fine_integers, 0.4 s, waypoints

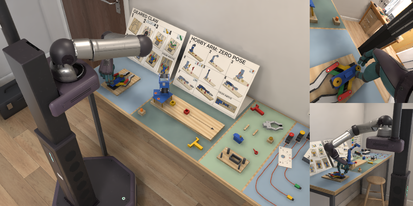R 354 118 62, 0 1 -100, -82 -57 -1, 24, tips 16 27 124, 24 65 125, 6 65 125, -10 42 58, -22 41 53. Base. Camera -447 -994 1248, 50 49 -72, 67 -74 -3
35355,11793,6211,-27776,14531,15,2376,1591,2655,12423,2396,6531,12518,626,6531,12512,-994,4161,5808,-2225,4100,5304,0,0,0

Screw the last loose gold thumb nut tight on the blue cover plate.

35329,11781,6259,-31381,-1690,-70,2379,1613,2658,12448,2394,6589,12518,622,6458,12508,-994,4027,6347,-2198,4008,5785,-22,49,-1
